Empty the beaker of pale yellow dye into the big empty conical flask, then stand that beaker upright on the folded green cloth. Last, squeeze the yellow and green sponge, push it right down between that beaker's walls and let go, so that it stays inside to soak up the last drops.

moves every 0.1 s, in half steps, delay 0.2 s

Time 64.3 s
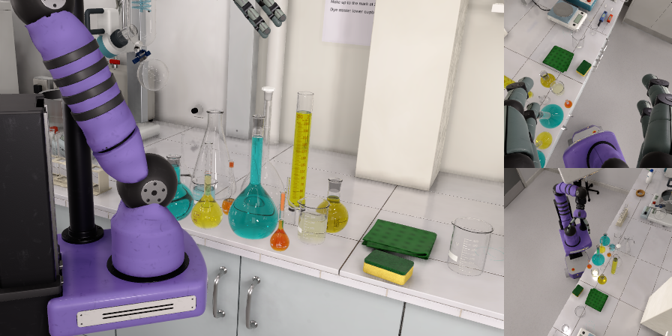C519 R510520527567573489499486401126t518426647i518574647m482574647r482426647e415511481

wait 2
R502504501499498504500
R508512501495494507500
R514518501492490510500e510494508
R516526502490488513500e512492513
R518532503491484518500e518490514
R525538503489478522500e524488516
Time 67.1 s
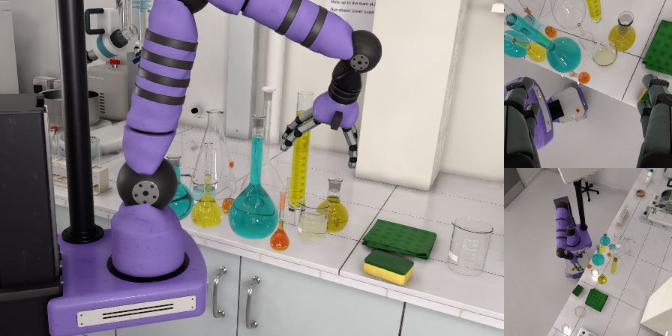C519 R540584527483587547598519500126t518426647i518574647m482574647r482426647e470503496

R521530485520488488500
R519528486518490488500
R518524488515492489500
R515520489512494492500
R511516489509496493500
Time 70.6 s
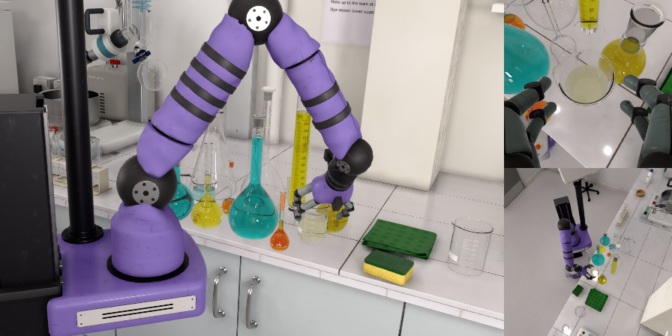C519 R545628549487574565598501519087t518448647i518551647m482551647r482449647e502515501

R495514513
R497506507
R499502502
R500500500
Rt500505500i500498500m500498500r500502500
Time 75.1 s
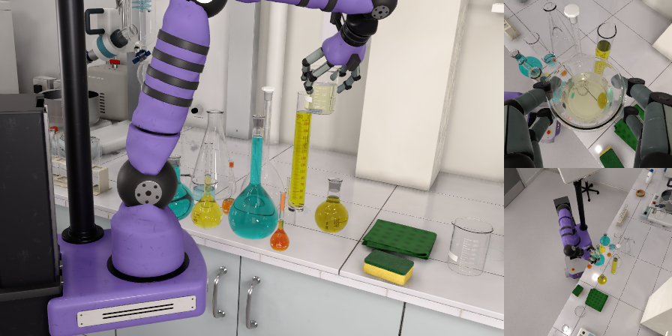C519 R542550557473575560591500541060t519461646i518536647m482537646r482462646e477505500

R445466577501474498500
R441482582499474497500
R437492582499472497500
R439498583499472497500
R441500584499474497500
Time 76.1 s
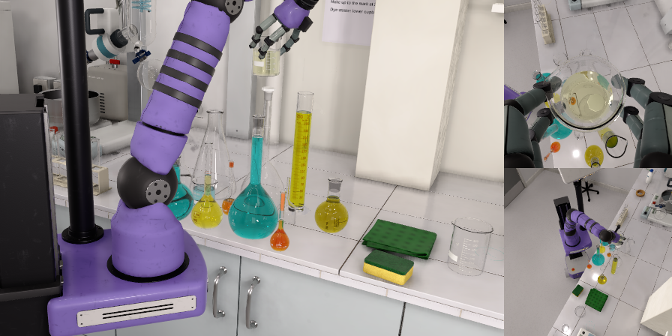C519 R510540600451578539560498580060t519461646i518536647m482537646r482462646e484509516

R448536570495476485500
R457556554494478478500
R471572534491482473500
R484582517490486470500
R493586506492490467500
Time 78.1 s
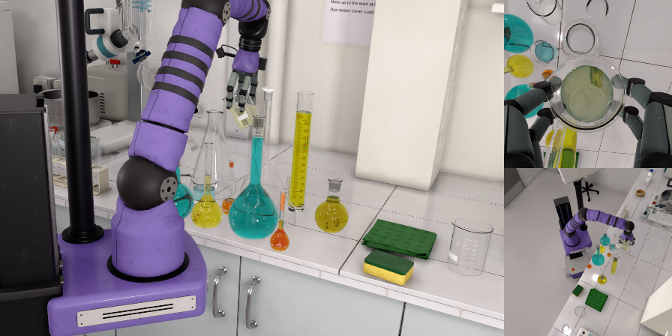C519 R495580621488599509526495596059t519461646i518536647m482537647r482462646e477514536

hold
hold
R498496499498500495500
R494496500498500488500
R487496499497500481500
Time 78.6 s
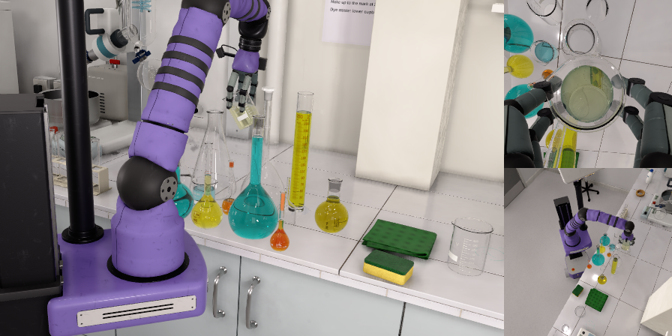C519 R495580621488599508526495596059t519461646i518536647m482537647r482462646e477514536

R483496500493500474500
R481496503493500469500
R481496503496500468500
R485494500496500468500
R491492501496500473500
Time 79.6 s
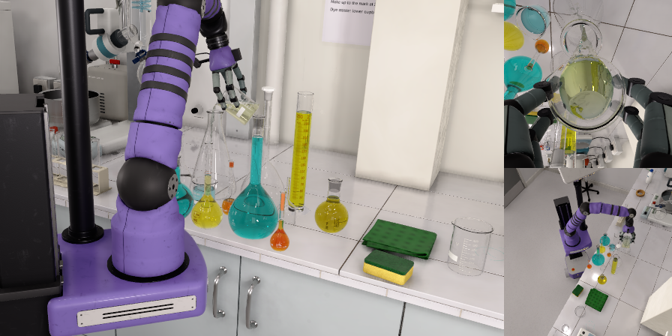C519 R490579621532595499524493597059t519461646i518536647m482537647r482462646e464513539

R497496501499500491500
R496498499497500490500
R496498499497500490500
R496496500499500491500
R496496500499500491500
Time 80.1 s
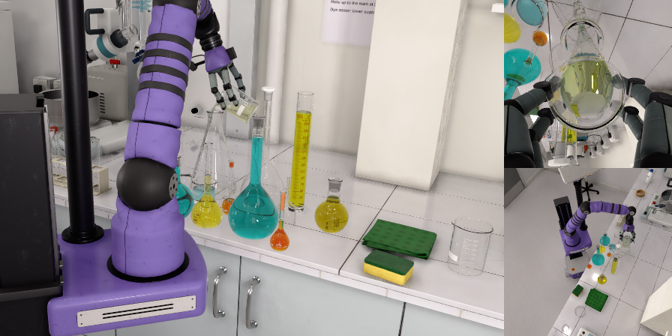C519 R490578621540592498523493597059t519461646i518536647m482537647r482462646e461513540

R497496501497500490500
R497496501497500490500
R496498500498500488500e484500502
R496498499498500488500
R496496500499498491500
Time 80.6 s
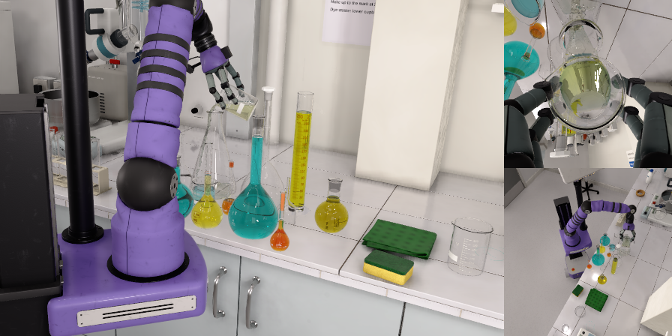C519 R489578622548588496522492597059t519461646i518536647m482537647r482462646e459514541

R496496500499500491500
R496496499497500490500
R496498500497500490500
R496498500497500490500
R496496500498500488500
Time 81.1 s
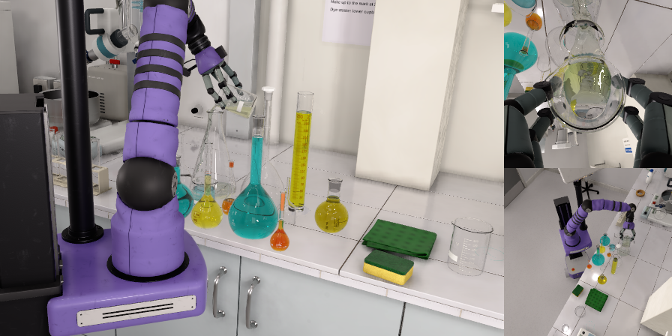C519 R489577622556583495521492597059t519461646i518536647m482537647r482462646e456514542

R496496500500500489500
R494498500499500491500
R496498499498500488500
R496498500496500488500
R494498500498500488500
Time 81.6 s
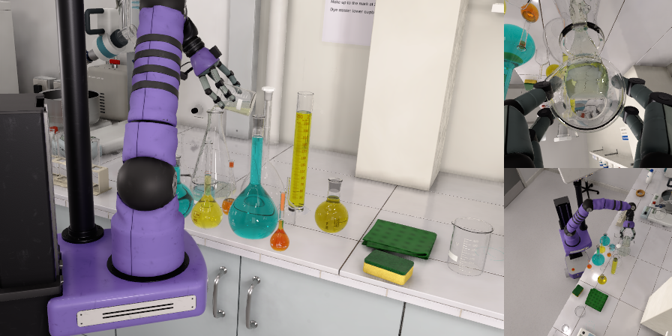C519 R488576622564577494520491598059t519461646i518536647m482537646r482462646e454515544

R496498500498500488500
R496496500497500486500
R493496501497500486500
R493498501497500486500
R494498500498500484500
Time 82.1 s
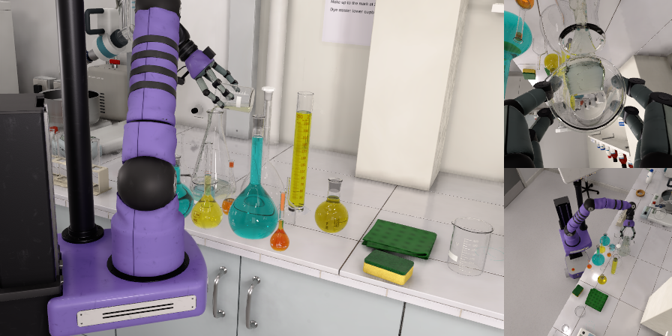C519 R487576622573568492519491598059t519461646i518536647m482537646r482462646e451516546

R491498501499500482500
R488496502497500481500
R491496501496500479500
R490496503496500477500
R488496502496500477500
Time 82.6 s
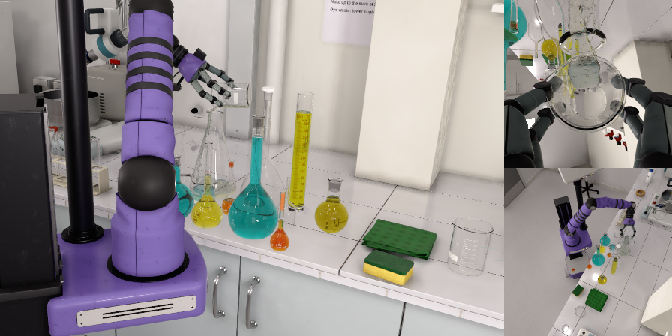C519 R485575622583555490518491598059t519461646i518536647m482537646r482462646e447519549

R488498502496500477500
R491498501497500481500
R494498500498500488500
R498500499498500495500
hold
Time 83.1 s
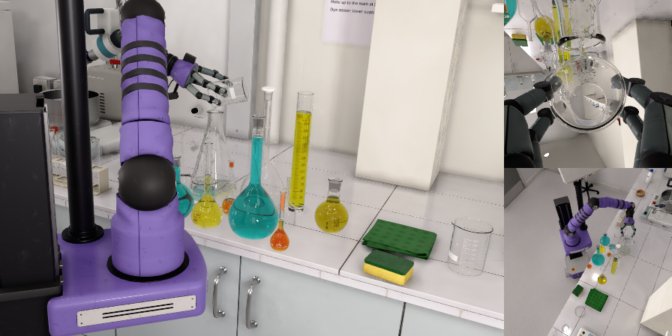C519 R482574623592538488516491598059t519461646i518536647m482537646r482462646e442523553

hold
hold
hold
hold
hold
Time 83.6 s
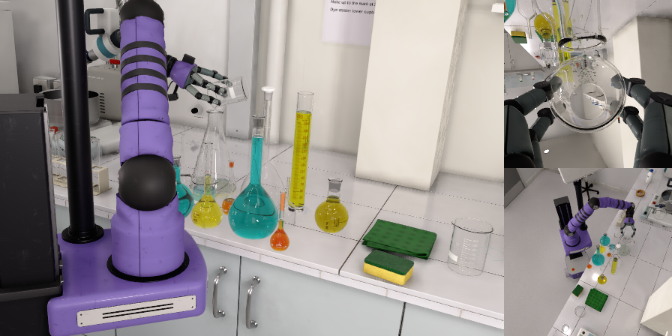C519 R482574623592537488516492598059t519461646i518536647m482537646r482462646e441523554

hold
hold
hold
hold
hold
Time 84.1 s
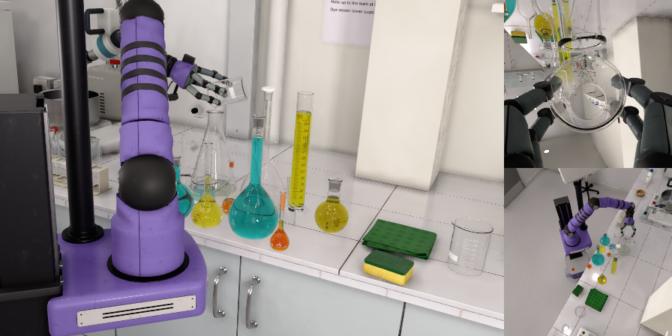C519 R482574623592537488516492598059t519461646i518536647m482537646r482462646e441523554

hold
hold
hold
hold
hold
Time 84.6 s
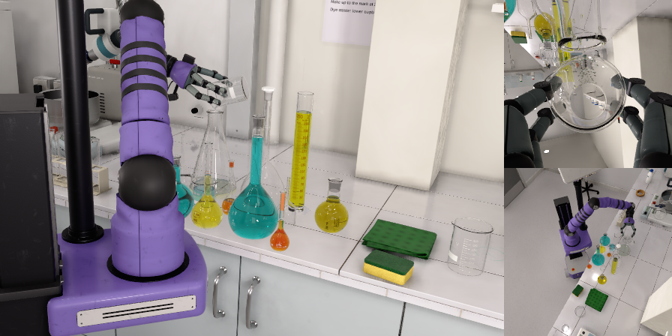C519 R482574623592537488516492598059t519461646i518536647m482537646r482462646e441523554

hold
hold
hold
hold
hold
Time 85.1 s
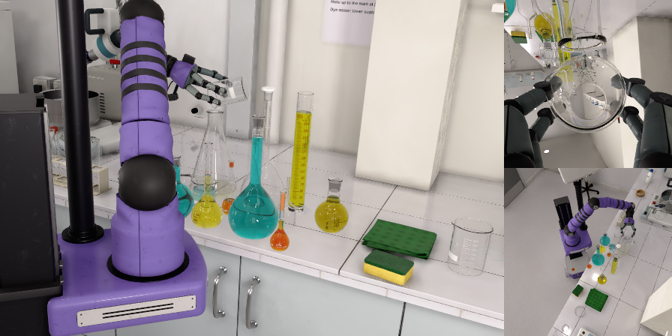C519 R482574623592537488516492598059t519461646i518536647m482537646r482462646e441523554

hold
hold
hold
hold
hold
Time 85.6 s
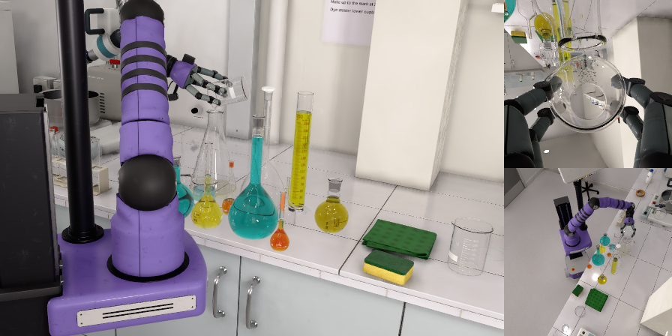C519 R482574623592537488516492598059t519461646i518536647m482537646r482462646e441523554

hold
hold
hold
hold
R501498498500500504500
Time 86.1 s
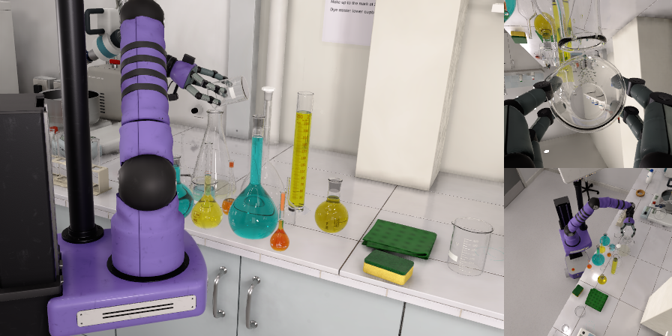C519 R482574623592537488516492598059t519461646i518536647m482537646r482462646e441523554

R503498499503500510500
R507496499504500517500
R512496498506500524500
R515496495507500531500
R517494496507500537500
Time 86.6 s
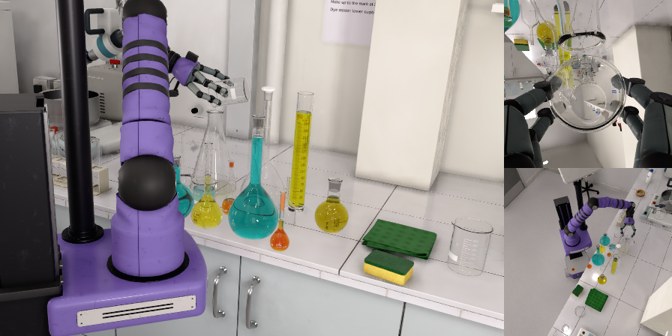C519 R483574623588546489517491598059t519461646i518536647m482537646r482462646e443522552

R516492498507500537500
R514492497507500537500
R514490497507500537500
R514486497507500537500
R514486497505500536500
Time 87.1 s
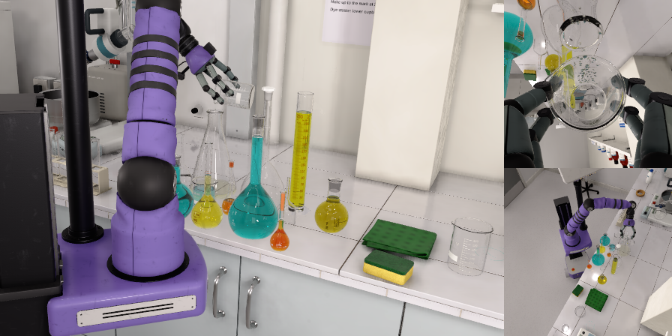C519 R487573622567574493520491598059t519461646i518536647m482537646r482462646e451516545

R512486496507500537500
R513488499507500537500
R514488497507500535500
R514488497507500535500
R514484497507500537500
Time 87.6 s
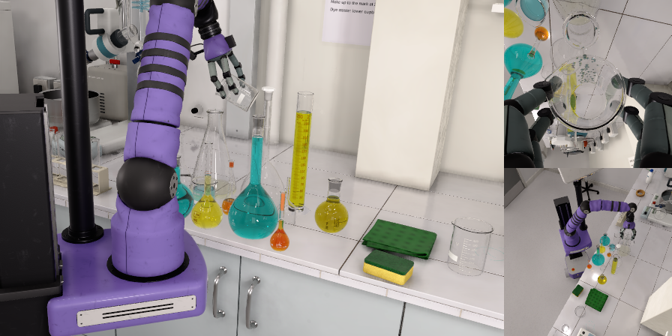C519 R490570621538593498523492597059t519461646i518536647m482537646r482462646e460513540

R514482497507502537500
R512480496509506536500
R510474496510508534500
R510468497510510534500
R507466499511514532500
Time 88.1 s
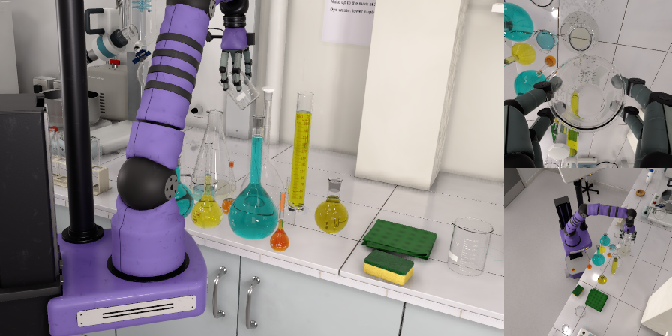C519 R492566621504600506529493596059t519461646i518536647m482537646r482462646e469513537

R506464496511514532500
R506460496513514533500
R508462497513516531500
R508462497512516530500
R507460494511516532500
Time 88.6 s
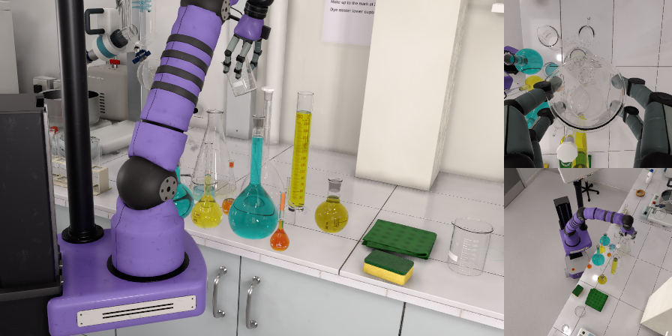C519 R494556620475595519543493590059t519461646i518536647m482537646r482462646e477513534

R514462493512518530500
R523464486512520529500
R543470474509524525500
R565478461508528518500
R580486450506530511500
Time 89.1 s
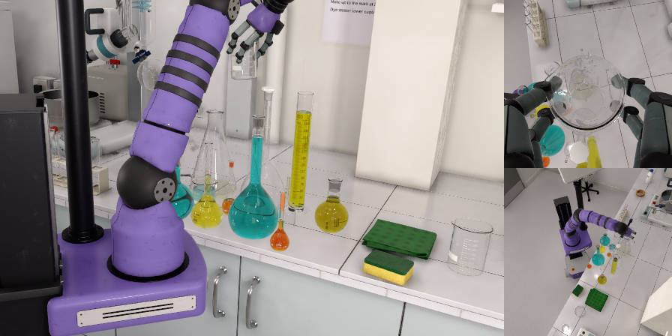C519 R497545618454581536560498580059t519461646i518536647m482537646r482462646e482512528

R587494444502530505500
R591498446500528500500
R592500446498528499500
R591500444500528500500
R591500444500528500500
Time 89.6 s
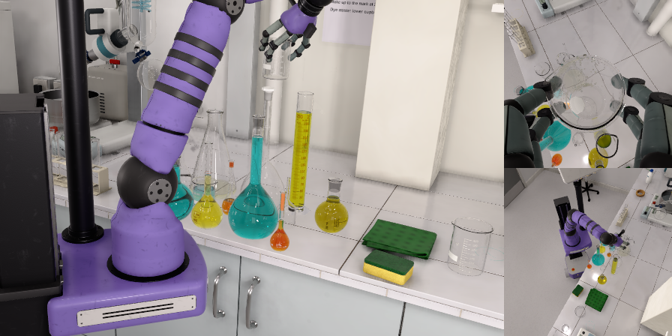C519 R521543604461577551580500560059t519461646i518536647m482537646r482462646e484509518

R589500445500528500500
R591500446500528500500
R591502444498528499500
R591506446498528499500
R588514447501530498500
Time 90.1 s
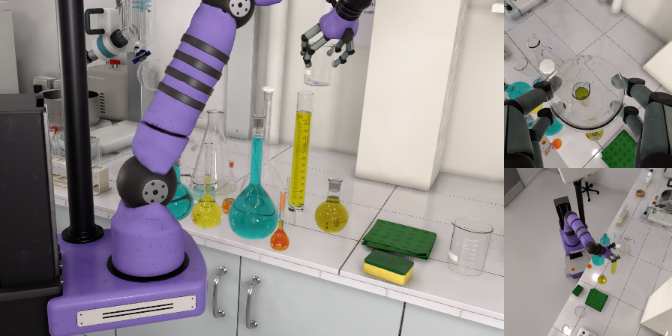C519 R547543589476576560593500537059t519461646i518536647m482537646r482462646e489510513

R585524448501530498500
R580540450500532500500
R574556454500534500500
R566570459500532500500
R556580467500530500500
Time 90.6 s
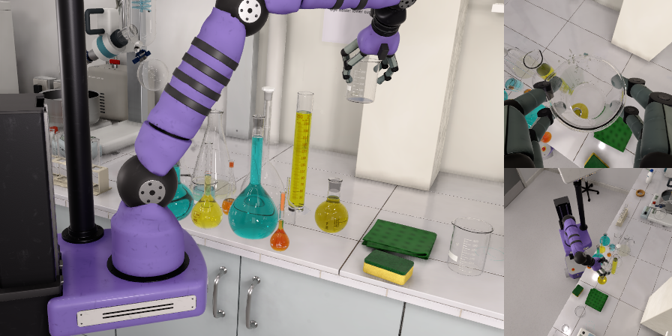C519 R571551574495577564600500508059t519461646i518536647m482537646r482462646e495512509

R548588472498530499500e499502504
R538592474499528497500
R534594479501528498500
R535596477500528500500
R535598477498526499500
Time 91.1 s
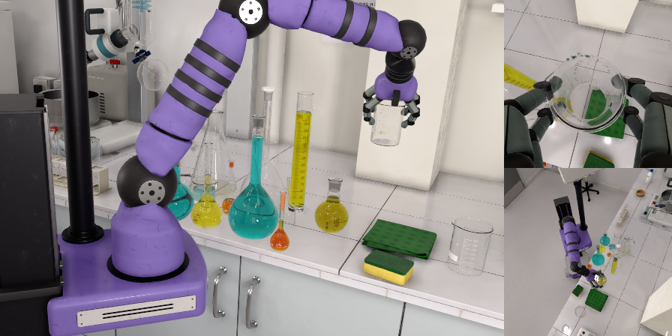C519 R586575566513577563598500479059t519461646i518536647m482537646r482462646e497513509

R534598479498526499500
R533596481500526500500
R532596480500524500500
R524594484500520500500
R515592489500514500500
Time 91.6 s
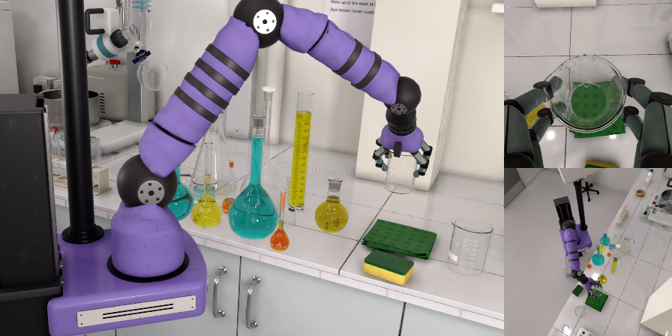C519 R596602559528577558590501456059t519461646i518536647m482537646r482462646e504517509

R509582495
R503570499499502497500
R500546500
R497526501500500500500
R498512499
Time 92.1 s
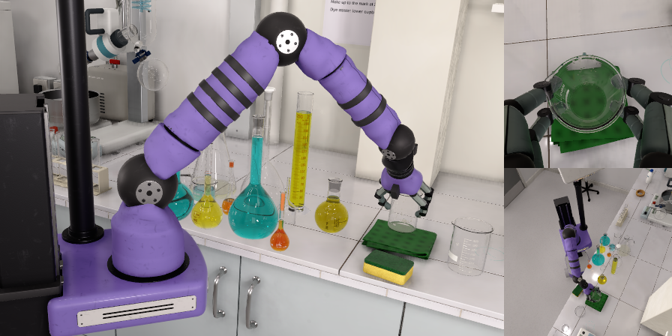C519 R599625557533577555585500448059t519461646i518536647m482537646r482462646e514525509

R498506499
R500502500
hold
hold
Rt500513498i500481496m500481496r500519496
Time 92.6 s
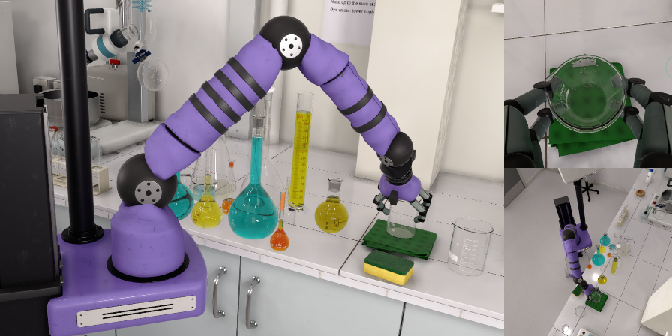C519 R599628557534577555585500448059t519461646i518536647m482537646r482462646e516527508

Rt499500500i500499500m500499500r500501500
Rt500499500i500501500m500501500r500499500
Rt500499500i500501500m500501500r500499500
Rt500499500i500501500m500501500r500499500
Rt500498500i500502500m500502500r500498500
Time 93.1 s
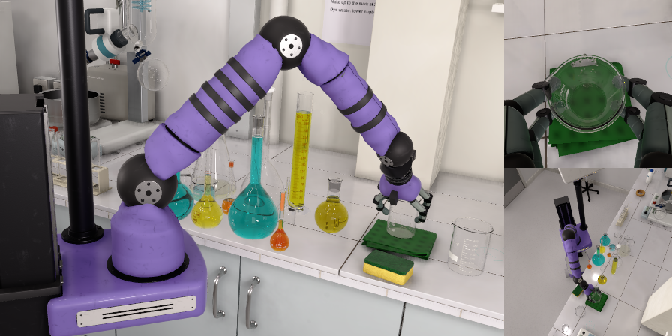C519 R599628557534577555585500448064t519459646i518538647m482539647r482460646e516527508

Rt500492500i500510500m500510500r500492500
Rt500489500i500513500m500513500r500488500
Rt500493500i500510500m500510500r500491500
hold
Rm500501500r500499500
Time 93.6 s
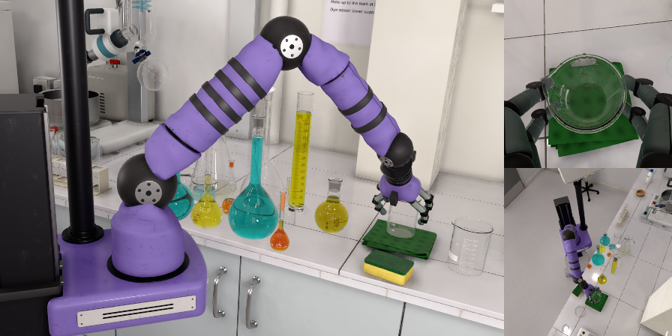C519 R599628557533577555585500448083t519450646i518549647m482549647r482451647e516527509

hold
R497494497
R493486491
R488472480500502500500
R482456469
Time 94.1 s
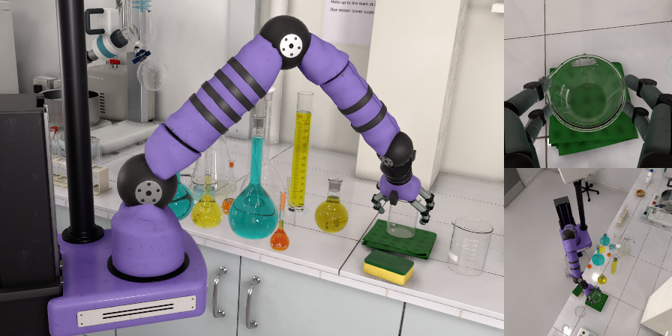C519 R599627557533577555585500448086t519449646i518551647m482551647r482449647e516526508

R474448462500508500500
R466452456500520500500
R465468463499528502500
R472490474499532502500
R477504482499536502500
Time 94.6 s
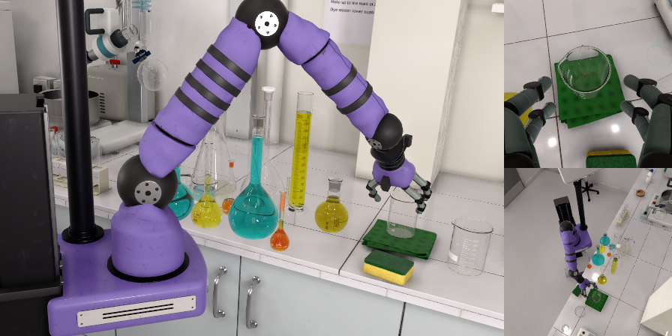C519 R592615547539577551579500439086t519449646i518551647m482551647r482449647e505517505

R477508487499536502500
R477510487500534500500
R480512486500534500500e478490506
R480510486500536500500e477492514
R478510489499534502500e475494531
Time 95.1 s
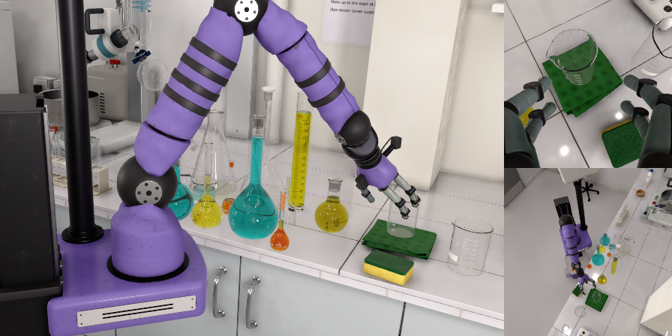C519 R586617542553577535554501416086t519449646i518551647m482551647r482449647e495512505

R478512485499534504500e470496553
R479512487499534502500e466500568
R479510487498534499500e464504574
R480508486498536499500e462508573
R482508486500536500500e464512569
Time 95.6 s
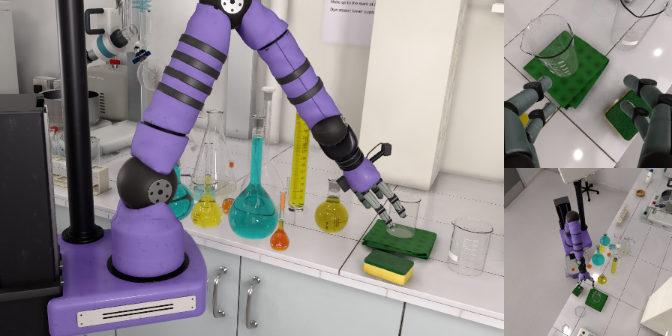C519 R580620538560578516524501403086t519449646i518551647m482551647r482449647e487510516

R481508488499536502500
R481508488499536502500
R482508486500536500500
R480510486498536499500e480516546
R479510487498536499500
